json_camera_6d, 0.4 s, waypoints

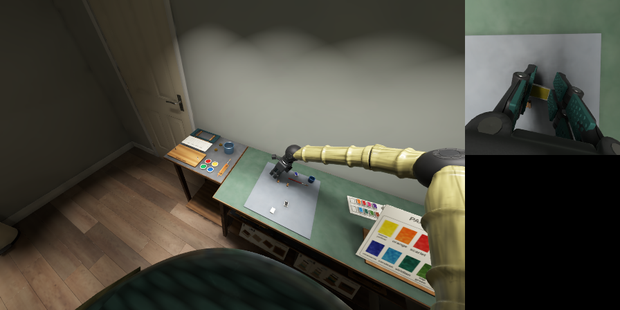R 279 117 1002, -19 55 81, 74 -46 49, 29. Camera 825, 0 -72 -69
{"arm": {"position": [0.279, 0.117, 1.002], "rotation": [-0.645, -0.694, 0.321, 0.739, -0.459, 0.492], "gripper": 0.029}}

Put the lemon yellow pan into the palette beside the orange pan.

{"arm": {"position": [0.333, 0.099, 0.954], "rotation": [-0.672, -0.678, 0.300, 0.713, -0.480, 0.512], "gripper": 0.023}}
